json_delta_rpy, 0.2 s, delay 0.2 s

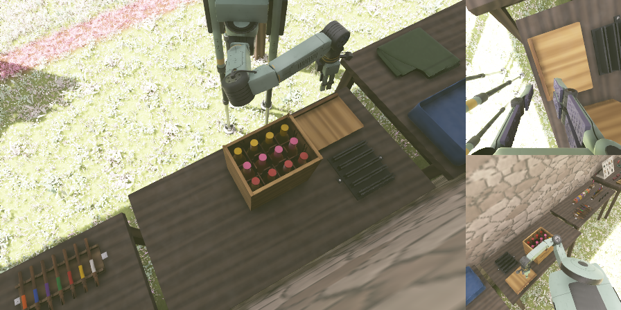R 373 356 975, -3 11 -99, 96 29 0, 37. Base. Camera 1102 114 1860, -38 -10 -92, -12 99 -6

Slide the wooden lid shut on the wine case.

{"arm": {"position": {"x": -3.1, "y": 3.1, "z": -44.9}, "rotation": {"roll": -1.8, "pitch": -1.0, "yaw": 5.8}}}
